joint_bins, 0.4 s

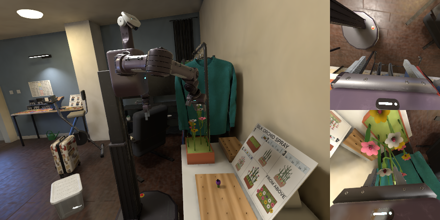R joints 85 53 -101 117 -43 -9 91, 470 -60 352, 28 50 -82, -85 53 3, 47. L joints 51 121 -135 137 -11 -28 74, 45 364 210, 0 0 -100, 0 100 0, 110. Torso joints 923. Base. Camera 310 -1070 614, -7 97 -24, 99 4 -10

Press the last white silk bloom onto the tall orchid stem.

127 129 128 127 129 129 127 85 128 128 129 128 127 128 129 255 128 128 128 128
